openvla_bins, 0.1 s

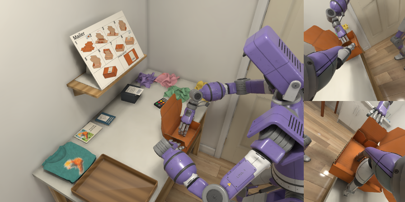R 226 173 1474, 1 73 69, -52 59 -61, 96, tips 15 -14 122, 21 106 124, 6 103 125, -13 107 122. L 102 301 1219, -1 77 63, -39 58 -72, 25, tips 55 -104 74, 27 -141 100, 4 -148 108, -18 -145 97. Base. Camera 1875, 1 -77 -64

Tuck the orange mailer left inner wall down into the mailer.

128 128 128 128 128 128 255 128 128 128 128 128 128 127 129 128 128 128 128 126 134 124 128 126 126 77 128 128 128 128 128 128 128 128 128 128 128 128 128 128 128
